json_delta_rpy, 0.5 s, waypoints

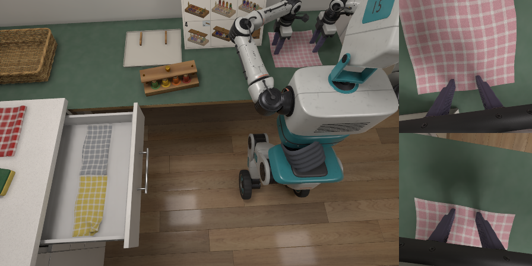R 515 -129 14, 0 0 -100, -100 -2 0, 51. L 513 78 14, 0 0 -100, -100 -2 0, 52. Base. Camera -408 505 1002, 40 0 -92, -3 -100 -2

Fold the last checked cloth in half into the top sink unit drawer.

{"right": {"position": {"x": -0.2, "y": 0.0, "z": -4.0}, "rotation": {"roll": 0.2, "pitch": 0.4, "yaw": 0.0}, "grip": 0.36}, "left": {"position": {"x": -0.6, "y": -0.1, "z": -5.0}, "grip": 0.36}}
